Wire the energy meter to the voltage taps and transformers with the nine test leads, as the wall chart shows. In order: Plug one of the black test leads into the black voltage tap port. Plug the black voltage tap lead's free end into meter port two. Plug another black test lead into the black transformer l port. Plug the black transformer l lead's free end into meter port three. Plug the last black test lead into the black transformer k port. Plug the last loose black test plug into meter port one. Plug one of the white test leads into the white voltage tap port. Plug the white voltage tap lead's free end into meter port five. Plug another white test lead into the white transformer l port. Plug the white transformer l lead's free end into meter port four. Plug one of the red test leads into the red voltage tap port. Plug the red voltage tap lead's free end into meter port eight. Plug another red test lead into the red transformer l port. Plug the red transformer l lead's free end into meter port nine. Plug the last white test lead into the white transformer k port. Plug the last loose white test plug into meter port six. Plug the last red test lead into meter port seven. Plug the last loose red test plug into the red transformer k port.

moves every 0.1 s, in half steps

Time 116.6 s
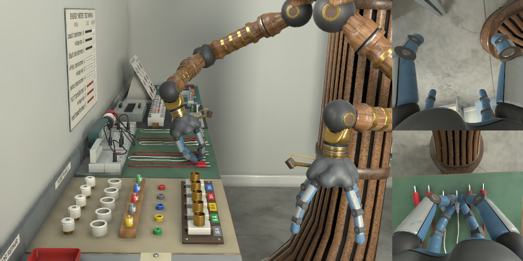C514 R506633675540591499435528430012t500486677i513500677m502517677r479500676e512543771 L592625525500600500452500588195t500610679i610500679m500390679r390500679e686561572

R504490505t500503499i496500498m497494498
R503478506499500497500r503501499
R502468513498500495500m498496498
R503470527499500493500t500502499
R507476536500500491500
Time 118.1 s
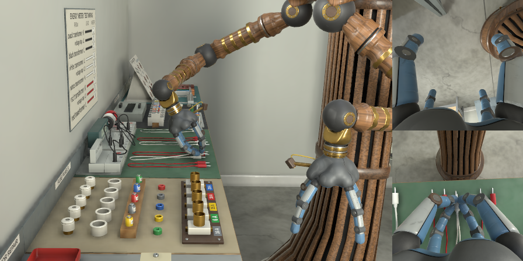C514 R507629685555584499441538429009t500487678i512500677m501516677r478499677e514543775 L592625525500600500452500588195t500610679i610500679m500390679r390500679e686561572

R493506501500500475500t500492501i508500502m499505501r502501501
R495510502500500479500m498505502
R498512503499500486500t500499501i502500502m497502502r503502501
R501508503499500493500t500501500i500500501
R502504501i499500500r503502500
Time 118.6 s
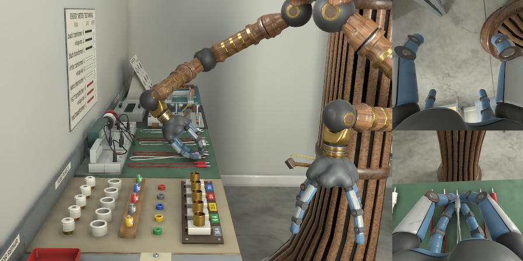C514 R506631685568573499448548429020t500481679i520500679m500521680r480500679e513547768 L592625525500600500452500588195t500610679i610500679m500390679r390500679e686561572

R502500501m499498500r503501500
R502498501m498498499
R502494501r502502499
R502488501t500502500i498500500m499497499r503501499
R502482501t500504498i494500497m500491496r508501496
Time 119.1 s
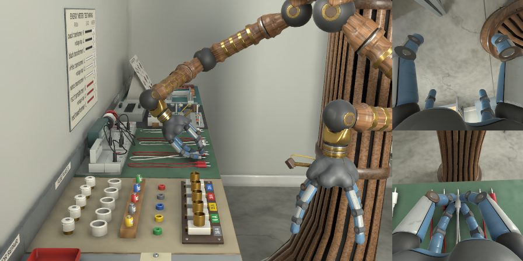C514 R506630684568573499448548429019t500482679i519500679m500520680r482500680e513546768 L592625525500600500452500588195t500610679i610500679m500390679r390500679e686561572

R502478497t500509495i486500492m500484491r516500491e490486497
R497474489t500500501i499500500m500498499r501501499
R489472483t500499501i499500500m499497499r503502499
R482472479t500506497i490500495m498488494r512502494
R478474478t500513492i480500488m499478487r522502487
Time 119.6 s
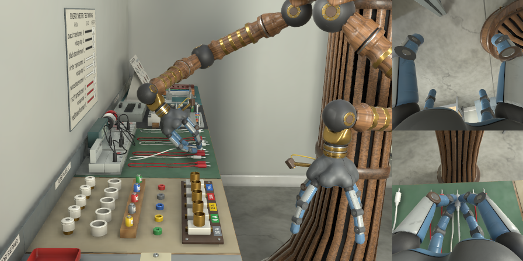C514 R504623680568573499448548429013t500484678i515500678m501517679r484498679e510543765 L592625525500600500452500588195t500610679i610500679m500390679r390500679e686561572

R484482487t500515491i477500485m499475484r525502484
hold
R503500504500500500500i478500485r524503484
R503500504t500514491r525503484
Ri477500484m498476484r525503483
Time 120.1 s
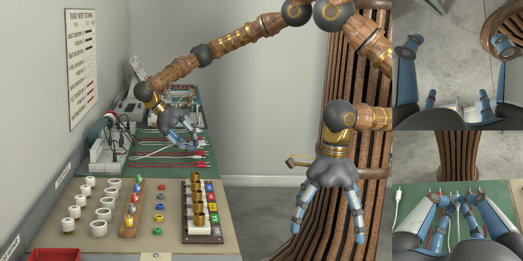C514 R501621679568573499448548429009t500486677i514500677m502515677r486498678e509542763 L592625525500600500452500588195t500610679i610500679m500390679r390500679e686561572

Rm498475484r526503483
R502496501i476499483m498474483r527503482
R497486501
R489472499t500515491
R475462491501500507500
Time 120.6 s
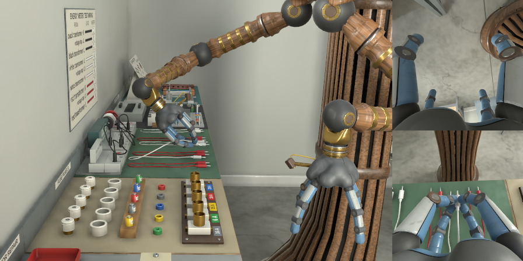C514 R499617678568573499448548429009t500486677i514500677m502515677r486498678e508540763 L592625525500600500452500588195t500610679i610500679m500390679r390500679e686561572

R462458486499500513500e478462490
R452460483499500522500e479454497
R448464483499498531500e481454501
R447468484498498536500e485458503
R446470486498500536500e487458507
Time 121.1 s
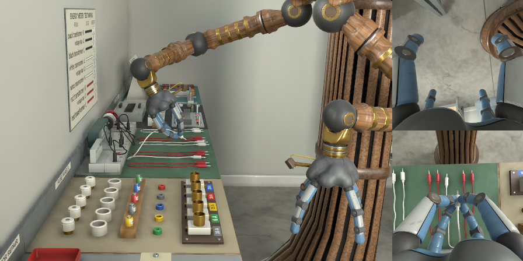C514 R484608673547588500438533429009t500486677i514500677m502515677r486498678e503529762 L592625525500600500452500588195t500610679i610500679m500390679r390500679e686561572

R446474486498500536500
R446476486498500536500
R446478486498500537500i476499484m497475484r527504482
R446480486498498537500
R444482485500498537500e490466497
